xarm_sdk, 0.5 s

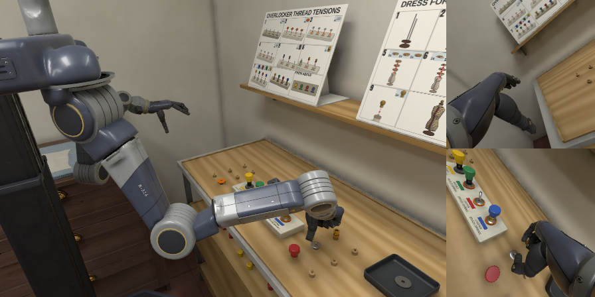R 534 -357 60, -2 9 -100, 86 50 3, 18, tips 17 24 107, 17 70 108, 7 44 74, -10 40 66, -21 39 60. L 399 350 202, 50 0 -87, -87 0 -50, 96, tips 15 12 123, 21 -106 124, 4 -106 125, -13 -107 122, -28 -104 102. Base. Camera 93 -819 589, 36 84 -41, 90 -43 -8
right.set_servo_cartesian([533.6, -356.9, 59.8, 178.4, -4.9, 120.3])
right.set_gripper_position(158)
right.move_thumb(17.0, 24.0, 106.9)
right.move_index(16.9, 70.0, 107.7)
right.move_middle(6.6, 43.7, 73.8)
right.move_ring(-9.6, 40.0, 66.2)
right.move_little(-20.9, 39.1, 59.6)
left.set_servo_cartesian([398.8, 350.0, 201.6, -150.1, -0.1, -90.3])
left.set_gripper_position(850)
left.move_thumb(15.0, 12.0, 123.1)
left.move_index(21.1, -105.7, 124.2)
left.move_middle(4.0, -106.2, 125.3)
left.move_ring(-12.5, -106.9, 121.6)
left.move_little(-28.2, -104.4, 102.2)
base.move(0.0, 0.0, 0.0)

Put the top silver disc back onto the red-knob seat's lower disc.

right.set_servo_cartesian([534.3, -363.1, 54.3, 178.5, -4.6, 120.1])
right.move_thumb(17.0, 24.1, 106.9)
right.move_index(16.8, 70.1, 107.6)
right.move_middle(6.6, 43.2, 73.6)
right.move_ring(-9.6, 39.9, 65.6)
right.move_little(-20.7, 39.0, 59.6)
left.set_servo_cartesian([398.8, 350.2, 201.5, -150.1, -0.1, -90.3])
